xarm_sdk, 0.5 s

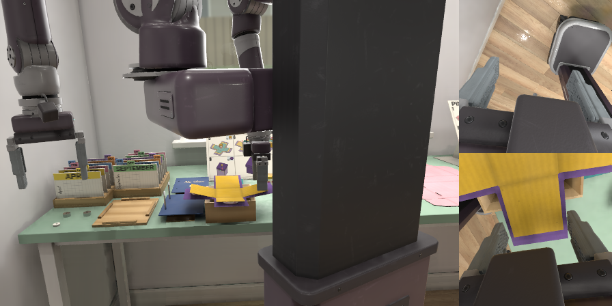R 294 -121 91, 0 0 -100, 92 -39 0, 82. L 232 382 206, 0 0 -100, 0 -100 0, 94. Base. Camera -424 314 375, 88 -42 -23, -43 -90 -3
right.set_servo_cartesian([294.2, -121.3, 91.5, -179.8, 0.2, 67.0])
right.set_gripper_position(743)
left.set_servo_cartesian([232.0, 381.6, 206.1, 180.0, 0.1, 0.0])
left.set_gripper_position(850)
base.move(0.0, 0.0, 0.0)

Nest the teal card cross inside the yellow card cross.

right.set_servo_cartesian([297.0, -122.8, 106.3, -179.8, 0.2, 67.0])
right.set_gripper_position(707)
left.set_servo_cartesian([231.8, 381.7, 206.1, 180.1, 0.1, 0.0])
base.move(0.0, 0.2, 0.0)
